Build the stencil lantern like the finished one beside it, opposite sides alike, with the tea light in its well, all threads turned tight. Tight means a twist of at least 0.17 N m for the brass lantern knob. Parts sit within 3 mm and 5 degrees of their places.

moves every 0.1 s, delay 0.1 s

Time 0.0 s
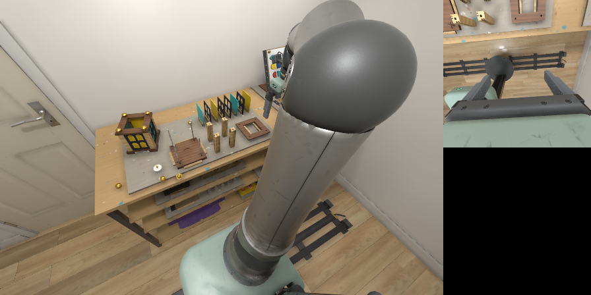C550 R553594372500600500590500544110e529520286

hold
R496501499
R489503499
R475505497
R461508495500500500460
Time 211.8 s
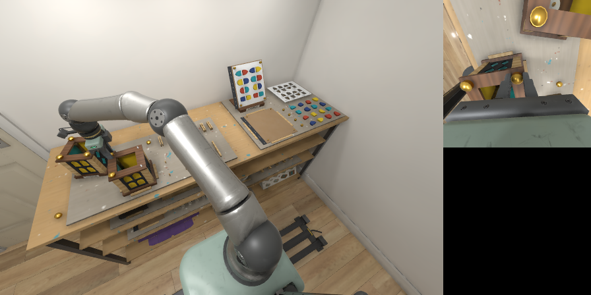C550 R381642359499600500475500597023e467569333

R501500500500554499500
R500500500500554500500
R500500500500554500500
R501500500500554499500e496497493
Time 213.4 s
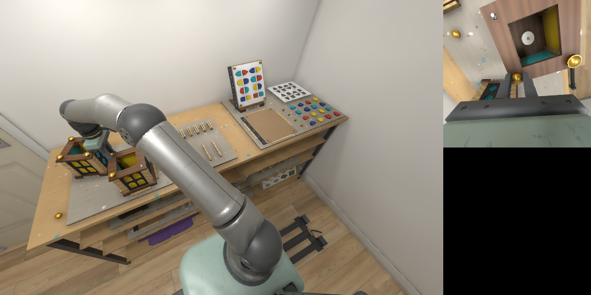C550 R381642359500600499515499401023e458562317

R500500500500502500507
hold
hold
R500501500500496499500
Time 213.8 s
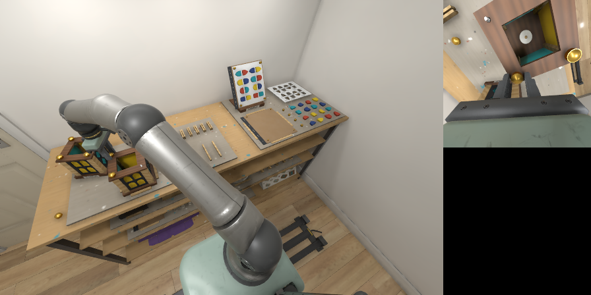C550 R381642359499600500511500401030e458561317

R500501500500476499500
R500500500500455500500
R501499500500445501500
R500500500500444500500e507503512
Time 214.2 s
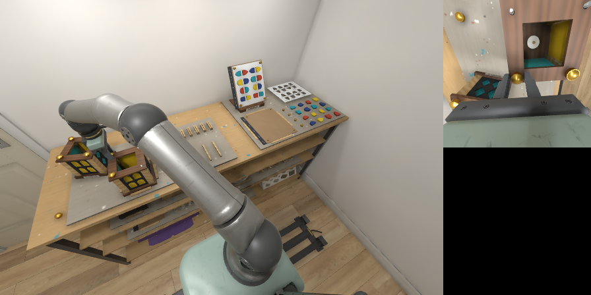C550 R381642359500600500563500422030e459562319

R500500500500444500500
R500501501500444500500
R500500500500444500500
R500500500500443500500
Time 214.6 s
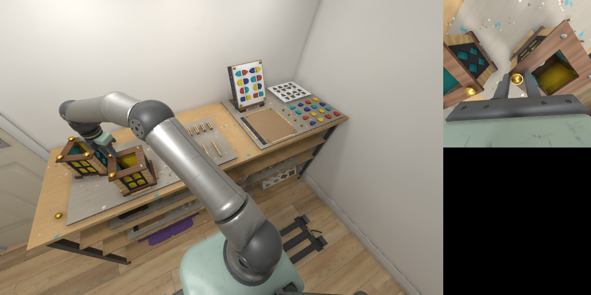C550 R381642359500600500600500496030e462564324

R500500500500443500500
R500500500500444500500e505507511
R500500500500444500500
R500500501500444500500
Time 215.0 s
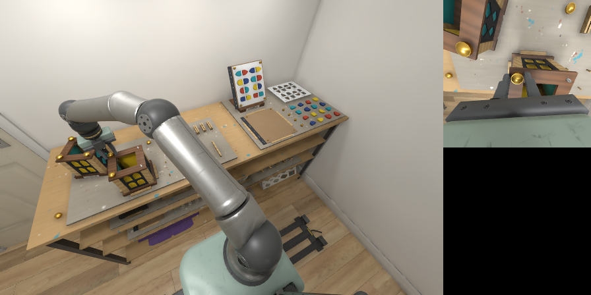C550 R381642359500600500568500573030e464565328

R500500499500444500500
R500501500500444500500
R500500500500444500500e504508510
R500500500500444500500
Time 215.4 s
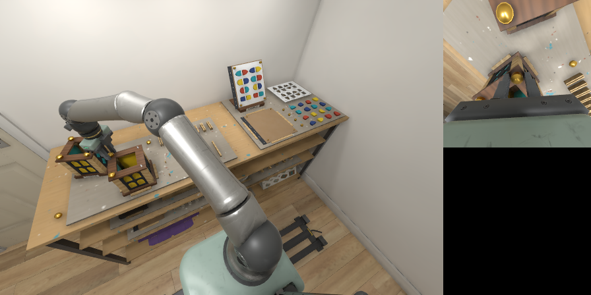C550 R381642359500600500500500600030e465567331

R500500500500444500500
R500500500500443500500
R500500500500443500500
R500500500500444500500e504508509
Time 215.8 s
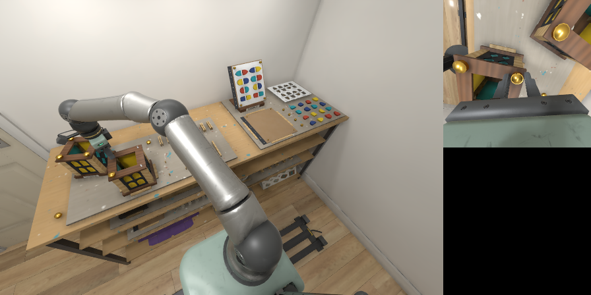C550 R381642359500600500424500565030e467570334

R500500500501444500500
R500501500500444500500
R500500500500444500500
R500500500500444500500e503510508
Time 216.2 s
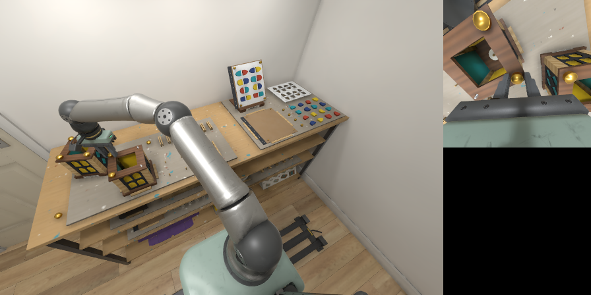C550 R381642359500600500403500475030e469574338

R500500500500444500500
R499500500500448500500
R500500500500467500500
R500500500500489500487
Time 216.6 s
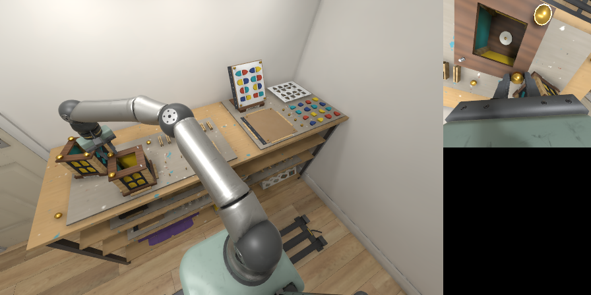C550 R381642359500600500441500420030e469577340

hold
hold
R500500500500500500500
hold
R500500500500500500494
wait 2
R500500500500524500500
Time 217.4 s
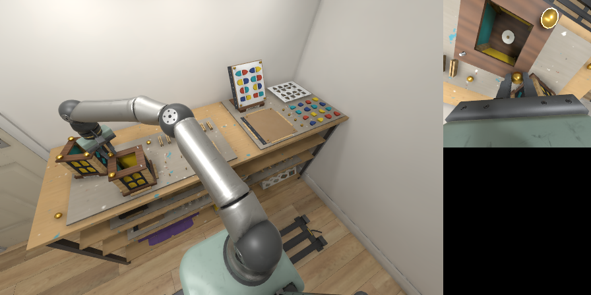C550 R381642359500600500444500417023e469578341

R500500500500548500500
R500500500500555500500e500494496
R500500500500555500500
R500500500500556500500
